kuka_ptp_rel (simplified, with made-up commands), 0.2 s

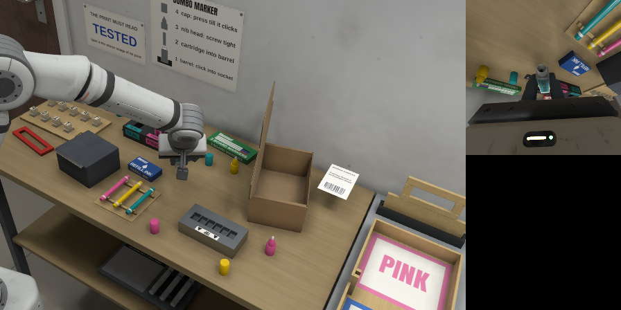R joints 46 21 104 37 52 -93, 506 -313 78, 44 23 -87, -42 91 3, 21. Torso joints 303. Base. Camera -328 -614 819, 77 15 -63, 26 -96 9

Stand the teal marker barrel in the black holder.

PTP_REL {A1 -6.17, A2 2.15, A3 -8.83, A4 -11.62, A5 10.93, A6 3.69}
GRIP(0.4)
